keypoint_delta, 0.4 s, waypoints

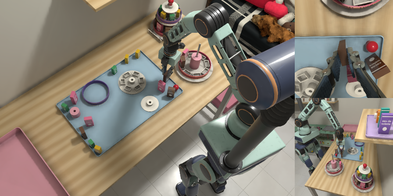R 129 1285 877, 0 100 0, 81 0 -58, 18. Base. Camera 1374, 2 87 49, 100 -2 0

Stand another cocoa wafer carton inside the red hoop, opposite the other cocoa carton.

R530449490502501495498501504
